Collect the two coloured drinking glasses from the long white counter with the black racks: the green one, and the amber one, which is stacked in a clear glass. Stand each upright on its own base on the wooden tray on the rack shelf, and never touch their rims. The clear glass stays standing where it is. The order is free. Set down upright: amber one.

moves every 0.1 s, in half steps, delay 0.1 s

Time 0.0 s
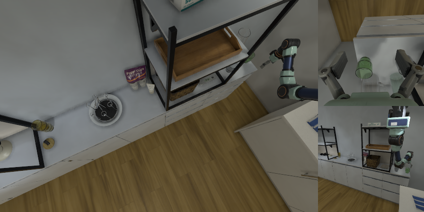C571 R708758420500600500409500458096e705724348

hold
R499502504501494498500
R499504509501484491500
R500506513502476487500
R499506517503472482500
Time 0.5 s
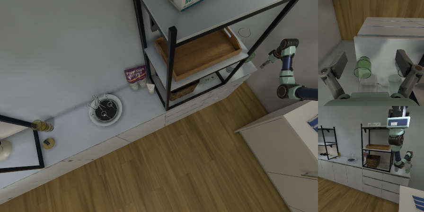C571 R708758422504600501413504451096e704724348

R499506517503470482500
R497508518503468482500
R499508517505466482500
R497506518505466482500
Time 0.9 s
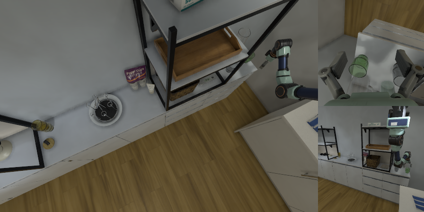C571 R707760426516598506428516432096e702723349

R496508516502468480500
R496508516502470480500
R496506516505468482500
R498506515505468482500
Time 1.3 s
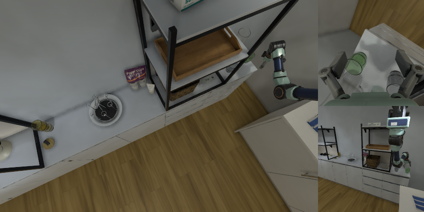C571 R707762429528595513450526418096e699724348

R496508514505468482500
R496508514502468480500
R496506514502468480500
R496504514505468482500
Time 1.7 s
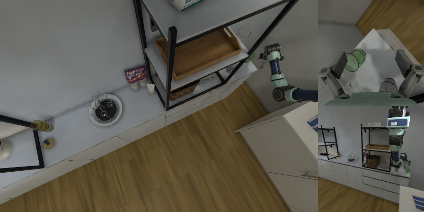C571 R706763432537590523476534409096e698725345

R495506510505468482500
R493506512504468480500
R493506512502468480500
R495506510503468482500
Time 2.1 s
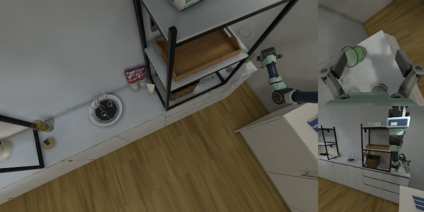C571 R705764435542583535504538407096e697727341

R495506510505468482500
R495506510504468480500
R492506509504466480500
R492504509503468482500
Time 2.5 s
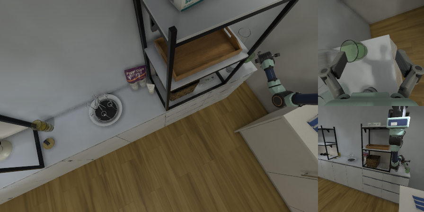C571 R704766437544576548531537412096e697728336

R492504509502468480500
R492504509504468480500
R491506505505468482500
R491504505505470482500
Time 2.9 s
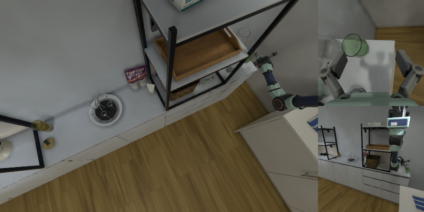C571 R702767439541569560557532424096e697730331

R492504507504468480500
R491504505504468480500
R490504503503470482500
R489504504502468480500
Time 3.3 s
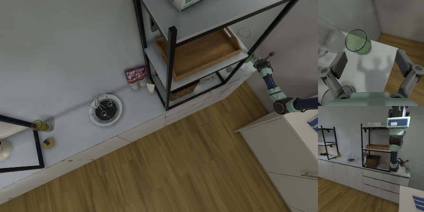C571 R700767440535561571577524441096e699731326

R490504503504468480500
R490504503504468480500
R488504502504468480500
R488504502505468482500
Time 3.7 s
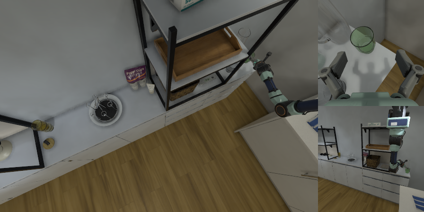C571 R697768441526555579592512462096e700732321

R489504499503472482500
R491502499504476484500
R494500500503484491500
R498500499501492496500
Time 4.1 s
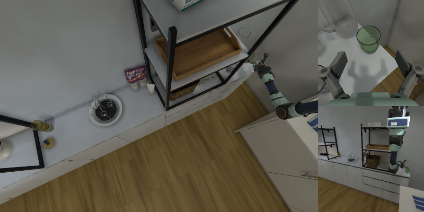C571 R695769441516550585598500482096e702732317

hold
hold
R501506504
R501526516500502500500
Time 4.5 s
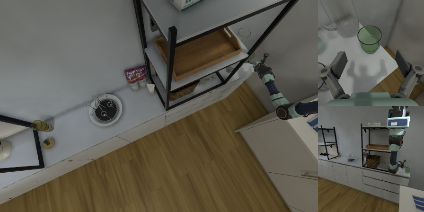C571 R695769441515550585598500483096e702733317

R502550533500504500500
R503568549500504500500
R504576561500504500500
R509570569500504500500
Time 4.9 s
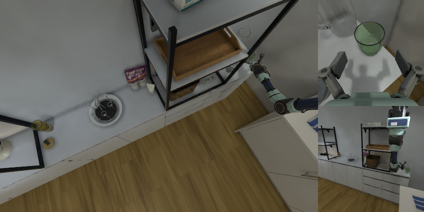C571 R695781449518550585598499480096e700731325

R512556567
R511538555499502502500
R509524541
R507518531
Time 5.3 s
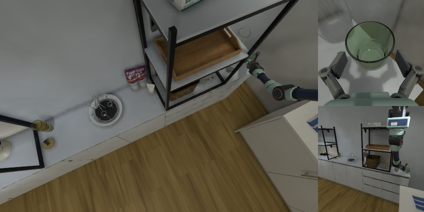C571 R698791462519549585598500478096e697724346

R505512524
R502506512
R499504504
hold
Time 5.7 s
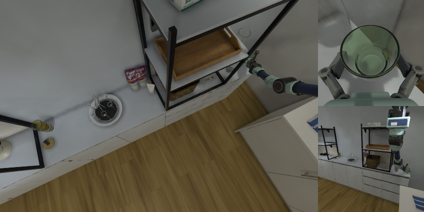C571 R699793467519550585598500478096e696719356

hold
R500500500500500500460
R500500500500500500460
R500500500500500500460
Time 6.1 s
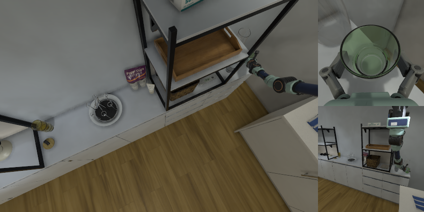C571 R698793467519550585598500478090e696718357

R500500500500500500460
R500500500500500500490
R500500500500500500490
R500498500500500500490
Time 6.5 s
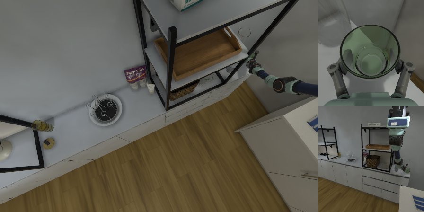C571 R698793467519550585598500478079e696718357

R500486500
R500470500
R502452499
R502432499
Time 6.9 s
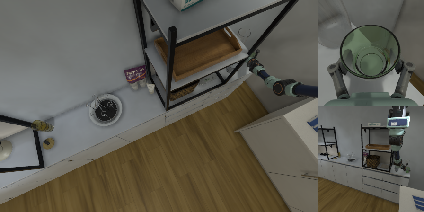C571 R699787467519550585598500478080e697722351

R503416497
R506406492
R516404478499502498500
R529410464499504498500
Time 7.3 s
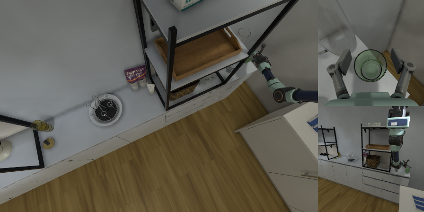C571 R699771465519550584598500478080e699726343

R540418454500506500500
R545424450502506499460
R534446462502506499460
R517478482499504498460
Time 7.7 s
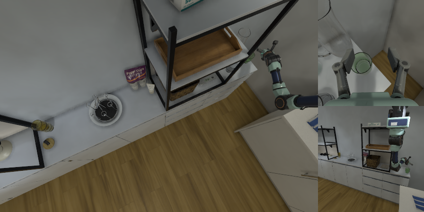C571 R707753455521550584597500475066e701730332

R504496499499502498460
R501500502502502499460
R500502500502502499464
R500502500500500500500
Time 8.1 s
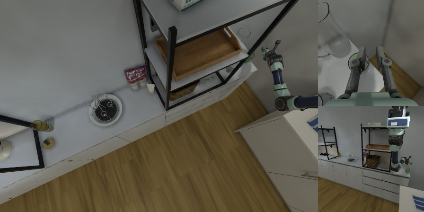C571 R708752454523550584597500474014e702730330

hold
hold
R487518491500498500540
R474538483500496500540
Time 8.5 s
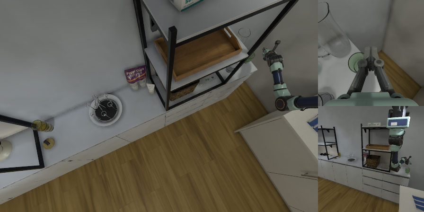C571 R708752454522550584597500474000e702730330

R468546476500494500540
R468546478500494500540
R469544480500494500540
R469546480500494500540
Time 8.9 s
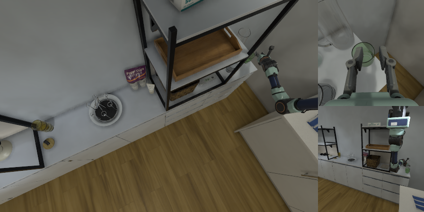C571 R701762450519550585598500478041e701731325

R468544478500494500540
R471542480500494500534
R482526489
hold
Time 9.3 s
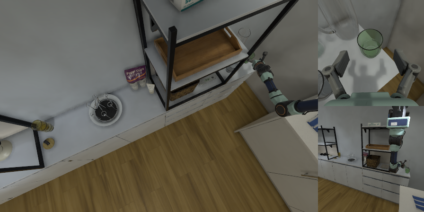C571 R695771445516550585598500482095e701732322

hold
hold
R501524510
R503552522498504501500
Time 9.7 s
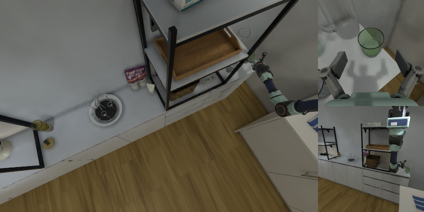C571 R695772446515550585598500482096e701732321

R505568538500506500500
R507572550500504500500
R511560555500504500500
R511548557
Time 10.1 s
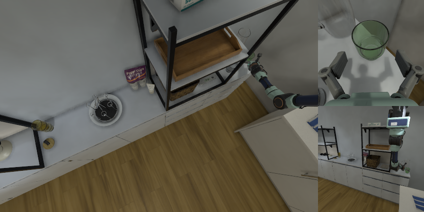C571 R696787455518550585598500479096e699729333

R508532546
R507520536
R508514525
R505510522
